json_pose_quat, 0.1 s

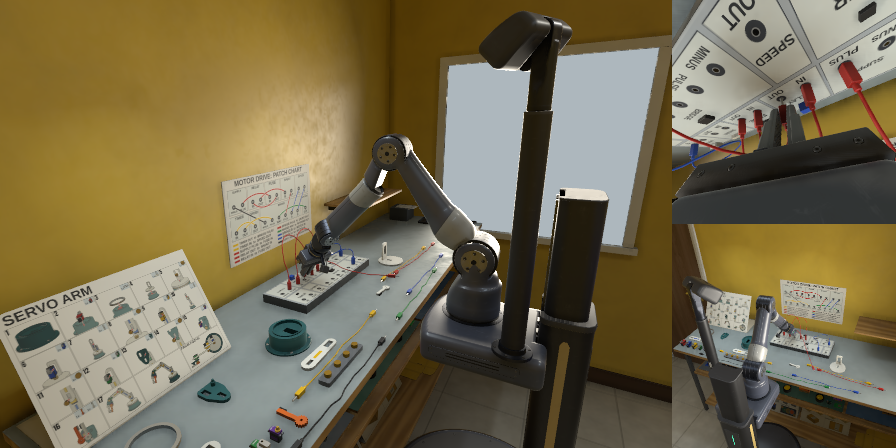R 643 -12 66, 57 -21 -80, 35 94 0, 11. Base. Camera -106 1036 606, 49 -83 -27, -87 -50 -3
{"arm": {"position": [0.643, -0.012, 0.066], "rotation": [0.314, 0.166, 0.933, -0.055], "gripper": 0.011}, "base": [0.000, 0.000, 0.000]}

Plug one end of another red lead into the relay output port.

{"arm": {"position": [0.642, -0.011, 0.060], "rotation": [0.312, 0.166, 0.934, -0.055], "gripper": 0.000}}
